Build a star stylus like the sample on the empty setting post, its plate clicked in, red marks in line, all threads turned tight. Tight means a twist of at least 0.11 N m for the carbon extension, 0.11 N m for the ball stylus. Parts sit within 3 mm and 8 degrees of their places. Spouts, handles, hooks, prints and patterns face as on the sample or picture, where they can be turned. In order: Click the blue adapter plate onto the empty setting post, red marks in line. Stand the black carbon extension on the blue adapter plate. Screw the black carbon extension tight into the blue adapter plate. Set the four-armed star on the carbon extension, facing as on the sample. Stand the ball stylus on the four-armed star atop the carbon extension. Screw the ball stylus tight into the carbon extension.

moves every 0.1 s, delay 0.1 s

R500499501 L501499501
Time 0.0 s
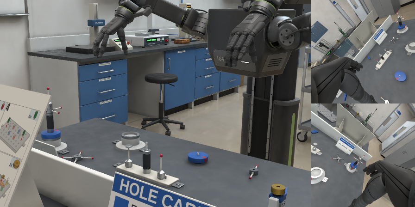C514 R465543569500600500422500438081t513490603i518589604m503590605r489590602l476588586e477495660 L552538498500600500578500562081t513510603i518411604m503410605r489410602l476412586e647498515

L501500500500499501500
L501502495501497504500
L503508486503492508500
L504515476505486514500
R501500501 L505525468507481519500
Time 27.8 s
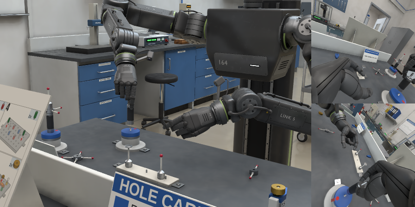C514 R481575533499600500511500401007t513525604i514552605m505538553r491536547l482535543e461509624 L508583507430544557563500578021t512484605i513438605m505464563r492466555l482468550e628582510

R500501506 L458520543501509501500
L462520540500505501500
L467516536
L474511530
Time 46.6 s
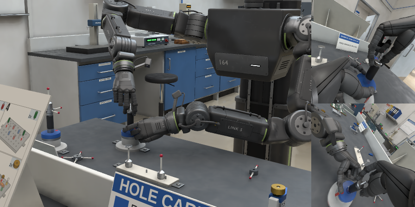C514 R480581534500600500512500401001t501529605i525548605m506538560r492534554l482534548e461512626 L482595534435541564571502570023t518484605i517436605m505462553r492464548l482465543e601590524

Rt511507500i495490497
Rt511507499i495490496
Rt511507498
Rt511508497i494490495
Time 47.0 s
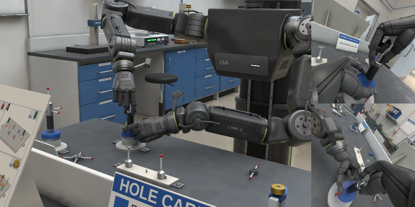C514 R480581534500600500512500401001t504529605i522549606m506538560r492534554l482534548e461512626 L482595534435541564571502570023t518484605i517436605m505462553r492464548l482465543e601590524

Rt511509497
Rt511510497i495489495
Rt511512496
hold
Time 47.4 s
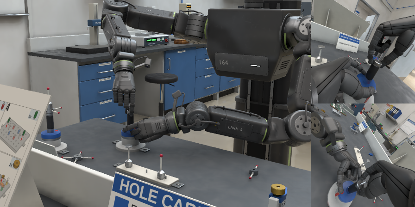C514 R480581534500600500512500401006t507526605i516550605m506538560r492534554l482534548e461512626 L482595534435541564571502570023t518484605i517436605m505462553r492464548l482465543e601590524

Ri500488496
Rt504498500i498502500
Rt503495500i498505500
Rt502495500i499505500
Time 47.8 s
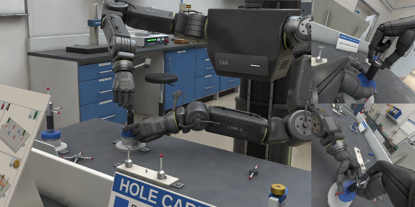C514 R480581534500600500512500401009t511524605i513552605m506538560r492534554l482534548e461512626 L482595534435541564571502570023t518484605i517436605m505462553r492464548l482465543e601590524

Rt497498500i503503500
Rt490501500i509499500
Rt487505500i512495500
Rt490507500i510494500
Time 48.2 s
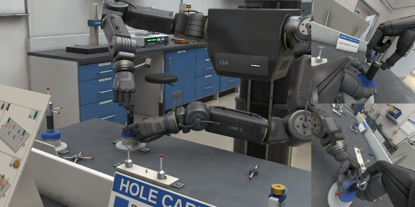C514 R480581534500600500512500401013t507521605i518555606m506538560r492534554l482534548e461512626 L482595534435541564571502570023t518484605i517436605m505462553r492464548l482465543e601590524

Rt497509500i503492499
Rt506512499i497489497
Rt510514498i493487496
Rt512508499i494490497
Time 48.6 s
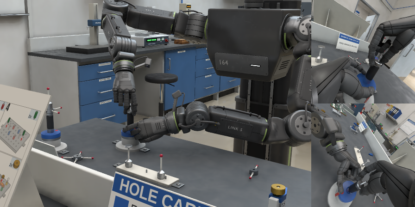C514 R480581534500600500512500401000t502530605i525548605m506538560r492534554l482534548e461512626 L482595534435541564571502570023t518484605i517436605m505462553r492464548l482465543e601590524

hold
Rt511507499i495490496
Rt511508498i495490495
Rt511509497i495489495
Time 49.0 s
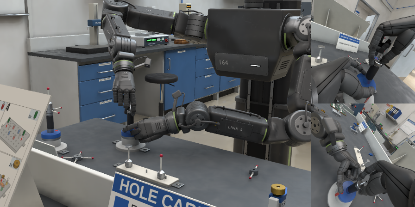C514 R480581534500600500512500401002t504529605i522549606m506538560r492534554l482534548e461512626 L482595534435541564571502570023t518484605i517436605m505462553r492464548l482465543e601590524

Rt511510496i495489495
Rt511511496
Rt510512496i496488495
hold
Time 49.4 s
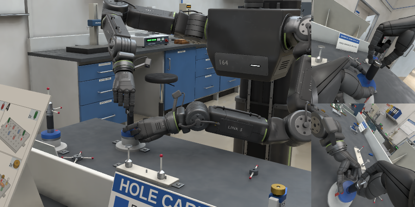C514 R480581534500600500512500401006t508526605i516550606m506538560r492534554l482534548e461512626 L482595534435541564571502570023t518484605i517436605m505462553r492464548l482465543e601590524

Rt505499500i498501500
Rt504497500i500504500
Rt503496500i499505500
Rt499497500i502504500
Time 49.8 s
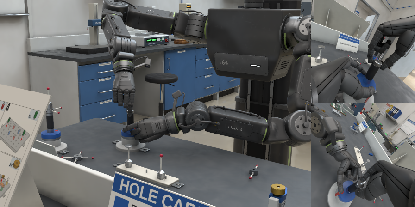C514 R480581534500600500512500401011t512522605i513553605m506538560r492534554l482534548e461512626 L482595534435541564571502570023t518484605i517436605m505462553r492464548l482465543e601590524

Rt492500500i507501500
Rt487503500i511497500
Rt487506500i511494500
Rt494508499i506493499
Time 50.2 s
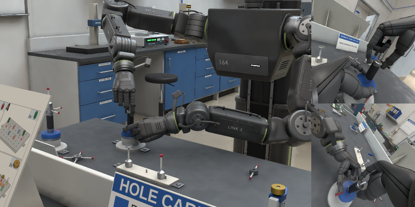C514 R480581534500600500512500401012t504522605i521554606m506538560r492534554l482534548e461512626 L482595534435541564571502570023t518484605i517436605m505462553r492464548l482465543e601590524

Rt503511499i499490498
Rt510513498i494487496
Rt510512498i493487496
Rt510506500i494490497
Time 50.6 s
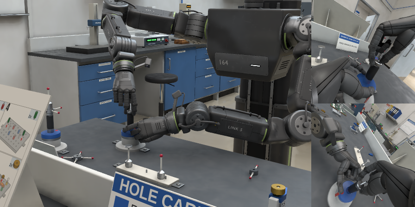C514 R480581534500600500512500401000t504532604i524547605m506538560r492534554l482534548e461512626 L482595534435541564571502570023t518484605i517436605m505462553r492464548l482465543e601590524

Rt510504499i495491496
Rt510505499i495491496
Rt510507497i495490495
Rt510508497
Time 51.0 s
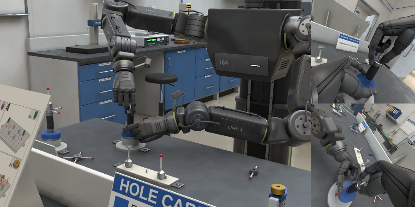C514 R480581534500600500512500401001t505530605i520549606m506538560r492534554l482534548e461512626 L482595534435541564571502570023t518484605i517436605m505462553r492464548l482465543e601590524

Rt511510496i496489495
hold
hold
Rt509513496i500488496
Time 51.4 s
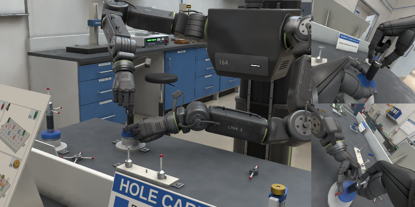C514 R480581534500600500512500401006t509526605i515551605m506538560r492534554l482534548e461512626 L482595534435541564571502570023t518484605i517436605m505462553r492464548l482465543e601590524

Rt505497500i498503500
Rt504495500i498506500
Rt502495500i499505500
Rt495498500i504503500
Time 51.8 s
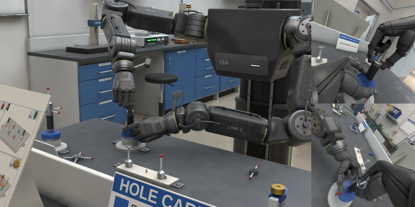C514 R480581535500600500512500401011t513522605i513554605m506538560r492534554l482534548e461512626 L482595534435541564571502570023t518484605i517436605m505462553r492464548l482465543e601590524

Rt490502500i510498500
Rt487505500i512495500
Rt491507500i509493500
Rt499509500i502492499
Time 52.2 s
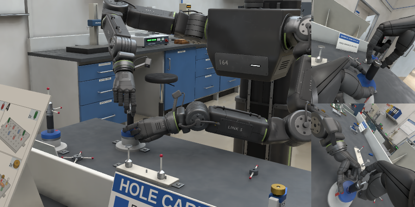C514 R480581534500600500512500401010t502523605i524553606m506538560r492534554l482534548e461512626 L482595534435541564571502570023t518484605i517436605m505462553r492464548l482465543e601590524

Rt507512499i495488497
Rt511513498i493487495
Rt511507499i494490496
hold
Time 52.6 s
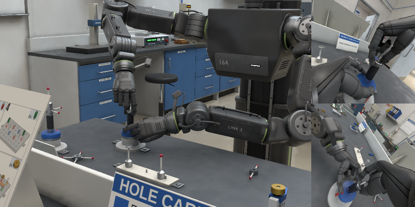C514 R480581534500600500512500401000t503530605i523547605m506538560r492534554l482534548e461512626 L482595534435541564571502570023t518484605i517436605m505462553r492464548l482465543e601590524

Rt511507499i495490496
Rt511509498i495490496
Rt511510497i495490495
Rt511510496i495489495
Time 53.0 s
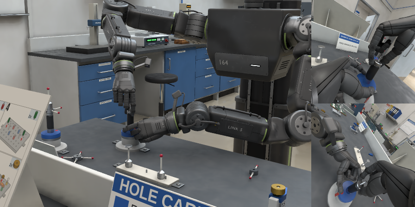C514 R480581534500600500512500401003t505528605i520549606m506538560r492534554l482534548e461512626 L482595534435541564571502570023t518484605i517436605m505462553r492464548l482465543e601590524

Rt510512496
Rt510513496i498488496
Ri499488496
Rt504498500i498502500
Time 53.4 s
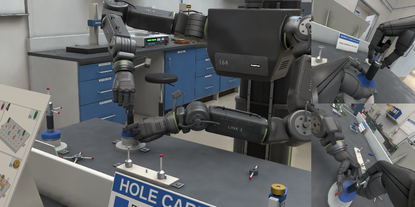C514 R480581534500600500512500401006t510525605i515551606m506538560r492534554l482534548e461512626 L482595534435541564571502570023t518484605i517436605m505462553r492464548l482465543e601590524

Rt503495500i498505500
Ri499505500
Rt498497500i503503500
Rt491500500i508500500
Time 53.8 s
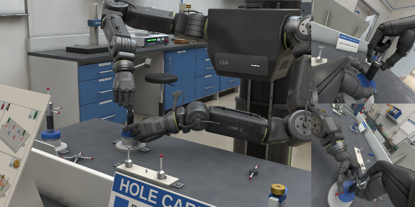C514 R480581534500600500512500401013t513521605i513555606m506538560r492534554l482534548e461512626 L482595534435541564571502570023t518484605i517436605m505462553r492464548l482465543e601590524

Rt487504500i512496500
Rt488506500i511494500
Rt496508499i505493499
Rt504511499i497490498
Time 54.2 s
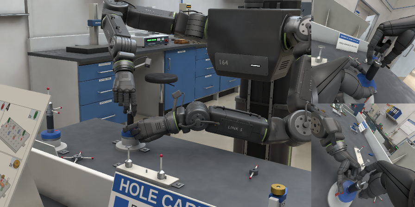C514 R480581534500600500512500401008t499524605i525551606m506538560r492534554l482534548e461512626 L482595534435541564571502570023t518484605i517436605m505462553r492464548l482465543e601590524

Rt511514498i493487496
Rt512508500
Rt511507499i495490496
Ri495490496
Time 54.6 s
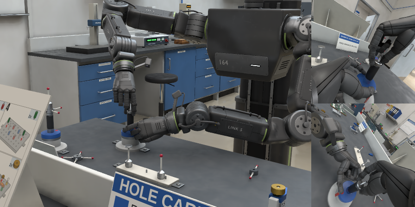C514 R480581534500600500512500401000t503530605i523548605m506538560r492534554l482534548e461512626 L482595534435541564571502570023t518484605i517436605m505462553r492464548l482465543e601590524

Rt510508498i494490496
Rt510509497i494490495
Rt511510497
Rt511512496i497489495
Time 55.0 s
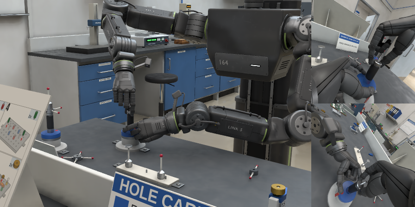C514 R480581534500600500512500401004t506527605i518550606m506538560r492534554l482534548e461512626 L482595534435541564571502570023t518484605i517436605m505462553r492464548l482465543e601590524

Ri498488496
hold
Rt504499500i497501500
Rt504497500i498503500
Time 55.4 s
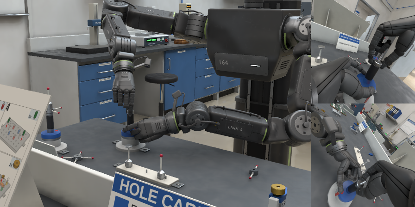C514 R480581534500600500512500401007t510525605i514551606m506538560r492534554l482534548e461512626 L482595534435541564571502570023t518484605i517436605m505462553r492464548l482465543e601590524

Rt503495500i498505500
Rt501497500i501504500
Rt494499500i506502500
Rt489503500i511498500
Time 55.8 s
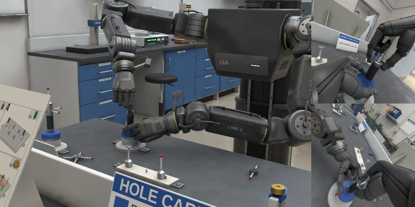C514 R480581534500600500512500401013t513521605i513555606m506538560r492534554l482534548e461512626 L482595534435541564571502570023t518484605i517436605m505462553r492464548l482465543e601590524

Rt487506499i512494499
Rt492507499i507493499
Rt500509499i500491498
Rt508512499i494488497
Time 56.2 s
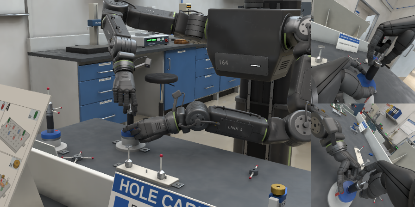C514 R480581534500600500512500401005t500526605i526550605m506538560r492534554l482534548e461512626 L482595534435541564571502570023t518484605i517436605m505462553r492464548l482465543e601590524

Rt511513499i493487496
Rt510507500i494490497
Rt511507499
hold
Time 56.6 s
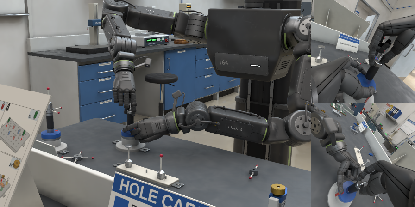C514 R480581534500600500512500401001t503530605i522548606m506538560r492534554l482534548e461512626 L482595534435541564571502570023t518484605i517436605m505462553r492464548l482465543e601590524

Rt511508497i495490495
Rt511509497i495489495
Rt511510497i495489495
Rt510512496i496488495
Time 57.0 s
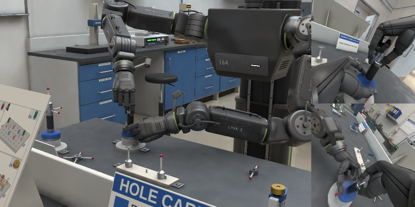C514 R480581534500600500512500401005t506527605i518550606m506538560r492534554l482534548e461512626 L482595534435541564571502570023t518484605i517436605m505462553r492464548l482465543e601590524

Rt510513496
hold
Rt504498500i499502500
Rt503495500i500505500
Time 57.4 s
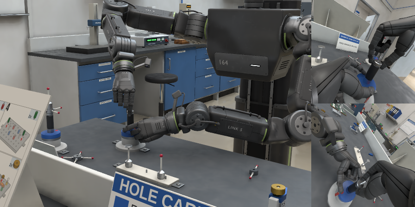C514 R480581534500600500512500401007t512525605i513551605m506538560r492534554l482534548e461512626 L482595534435541564571502570023t518484605i517436605m505462553r492464548l482465543e601590524

Rt501495500i499505500
Rt497498500i504503500
Rt490501500i509500500
Rt487505500i512496500
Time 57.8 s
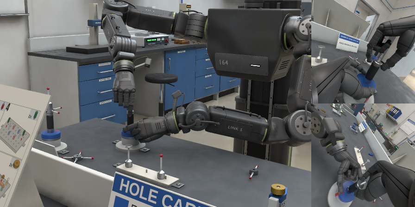C514 R480581534500600500512500401014t511520605i515556605m506538560r492534554l482534548e461512626 L482595534435541564571502570023t518484605i517436605m505462553r492464548l482465543e601590524

Rt490507500i510493500
Rt497509499i503492499
Rt506512499i497489497
Rt511513498i493487496
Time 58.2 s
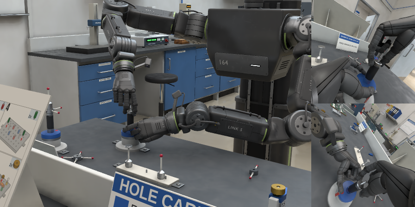C514 R480581534500600500512500401003t500528605i525549605m506538560r492534554l482534548e461512626 L482595534435541564571502570023t518484605i517436605m505462553r492464548l482465543e601590524

Rt512507500i494490497
Rt510506499
Rt510507499i494490496
Rt510508497
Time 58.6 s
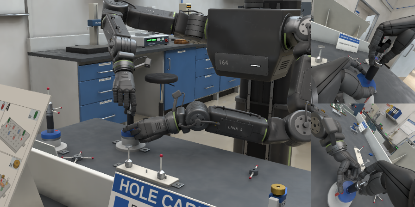C514 R480581534500600500512500401001t504529605i523548606m506538560r492534554l482534548e461512626 L482595534435541564571502570023t518484605i517436605m505462553r492464548l482465543e601590524

Rt511509497i495489495
Ri496489495
Rt511511496i496488495
Ri497488495
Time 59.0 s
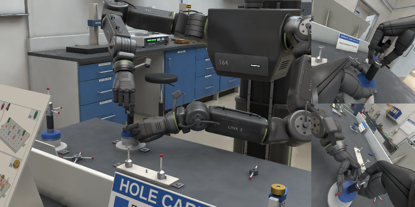C514 R480581534500600500512500401005t507526605i518550606m506538560r492534554l482534548e461512626 L482595534435541564571502570023t518484605i517436605m505462553r492464548l482465543e601590524

Rt510513496
Rt505499500i498501500
Rt504497500i499504500
Rt502496500i499505500
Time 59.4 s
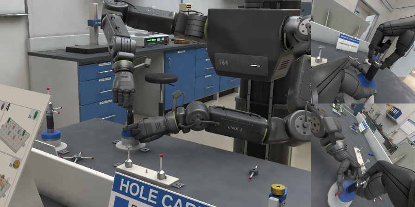C514 R480581534500600500512500401009t512524605i513552606m506538560r492534554l482534548e461512626 L482595534435541564571502570023t518484605i517436605m505462553r492464548l482465543e601590524

Rt499497500i502504500
Rt492500500i507501500
Rt487503500i511497500
Rt487506500i511494500
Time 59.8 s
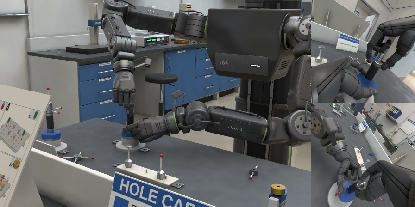C514 R480581534500600500512500401013t509521605i517555606m506538560r492534554l482534548e461512626 L482595534435541564571502570023t518484605i517436605m505462553r492464548l482465543e601590524

Rt494508499i506493499
Rt503511499i499490498
Rt510513498i494487496
Rt510512499i493487496
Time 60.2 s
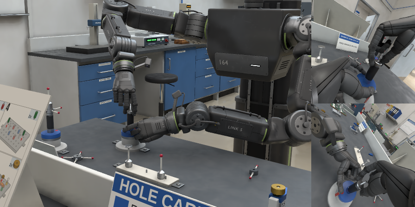C514 R480581534500600500512500401000t501530605i525548605m506538560r492534554l482534548e461512626 L482595534435541564571502570023t518484605i517436605m505462553r492464548l482465543e601590524

Rt511506500i494490497
Rt511506499
Rt511507498i495490495
Rt511509497i495489495
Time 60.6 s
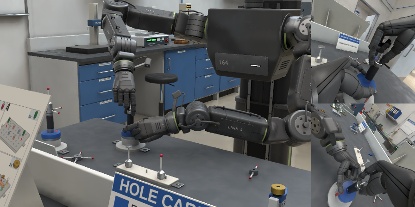C514 R480581534500600500512500401002t504529605i522549606m506538560r492534554l482534548e461512626 L482595534435541564571502570023t518484605i517436605m505462553r492464548l482465543e601590524

Ri495489495
Rt511511496i495489495
hold
Rt510513496
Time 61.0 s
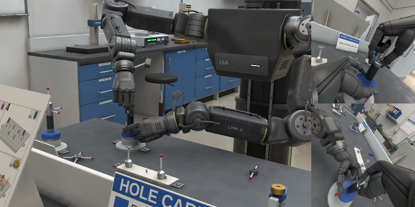C514 R480581534500600500512500401006t507526605i516550606m506538560r492534554l482534548e461512626 L482595534435541564571502570023t518484605i517436605m505462553r492464548l482465543e601590524

Rt509514496
Rt504497500i499503500
Rt504495500i499506500
Rt501495500i500505500
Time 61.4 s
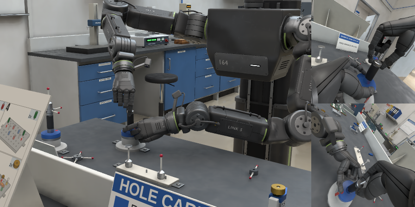C514 R480581534500600500512500401009t511524605i513552605m506538560r492534554l482534548e461512626 L482595534435541564571502570023t518484605i517436605m505462553r492464548l482465543e601590524

Rt496498500i505502500
Rt489502500i510498500
Rt487506500i512495500
Rt490507500i508493500
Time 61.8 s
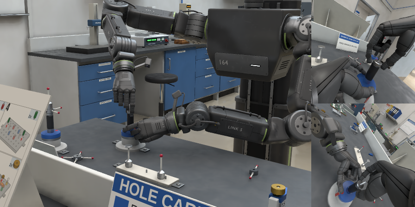C514 R480581534500600500512500401013t506521605i520555605m506538560r492534554l482534548e461512626 L482595534435541564571502570023t518484605i517436605m505462553r492464548l482465543e601590524

R500501500t499509500i502492499
Rt507512499i495488497
Rt511513498i493487496
Rt511508499i494490497
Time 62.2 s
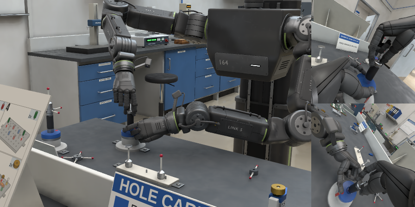C514 R480581534500600500512500401000t502530605i524547605m506538560r492534554l482534548e461512626 L482595534435541564571502570023t518484605i517436605m505462553r492464548l482465543e601590524

Rt511507499
Ri495490496
Rt511508498i495490495
Rt511509497
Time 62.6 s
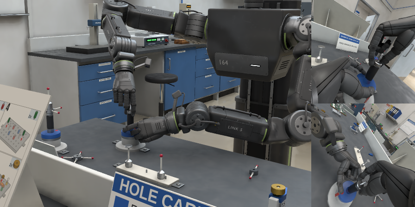C514 R480581534500600500512500401002t504529605i521549606m506538560r492534554l482534548e461512626 L482595534435541564571502570023t518484605i517436605m505462553r492464548l482465543e601590524

Rt512510496i496489495
Rt511512496i496489495
Rt511512496
hold
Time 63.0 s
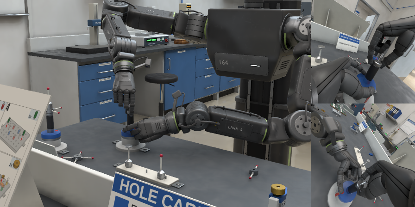C514 R480581534500600500512500401006t508526605i516550605m506538560r492534554l482534548e461513626 L482595534435541564571502570023t518484605i517436605m505462553r492464548l482465543e601590524

Rt505499500i498502500
Rt504496500i498505500
Rt503496500i499505500
Rt499497500i503503500
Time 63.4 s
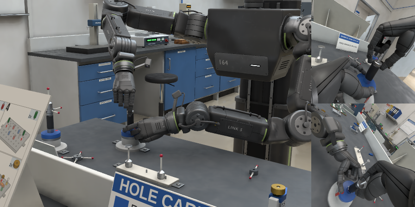C514 R480581534500600500512500401011t512522605i513554605m506538560r492534554l482534548e460513626 L482595534435541564571502570023t518484605i517436605m505462553r492464548l482465543e601590524

Rt491500500i508500500
Rt487504500i512496500
Rt488507500i511494500
Rt496508499i505493499
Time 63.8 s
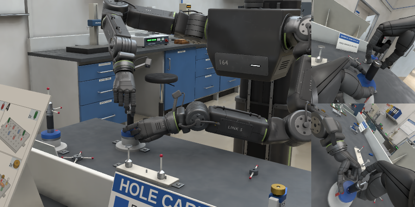C514 R480581534500600500512500401011t503522605i522554605m506538560r492534554l482534548e461512626 L482595534435541564571502570023t518484605i517436605m505462553r492464548l482465543e601590524

Rt504511499i497490498
Rt510513498i493487496
Rt512508500
Ri495491497
